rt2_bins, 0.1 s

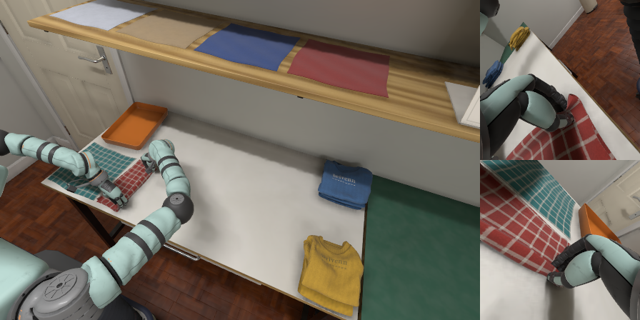R 626 4 813, 1 2 -100, 25 97 2, 6, tips 13 29 105, 18 48 105, 4 48 105. L 432 9 813, 0 0 -100, 1 100 0, 10, tips 13 -26 104, 18 -49 105, 3 -49 105. Base. Camera 119 -574 1641, 64 22 -74, 37 -93 5

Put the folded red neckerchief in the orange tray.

0 128 128 128 128 128 128 255 128 129 128 128 126 128 128 127 128 128 129 128 128 128 128 247 128 127 128 128 129 128 128 129 128 128 128 128
